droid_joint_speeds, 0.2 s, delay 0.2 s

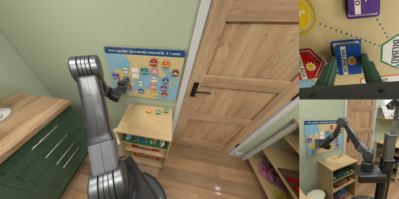R joints 22 50 81 38 -51 -118, 657 -414 290, 63 -77 5, -3 4 100, 41. Torso joints 451. Base. Head -40 40. Camera -103 -56 742, 59 -49 -64, -64 -77 0

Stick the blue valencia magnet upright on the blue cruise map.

[0.02, -0.08, -0.07, 0.18, 0.31, -0.19, 0.49, 0.000, 0.000, 0.000, 0.00, 0.00, 0.00]
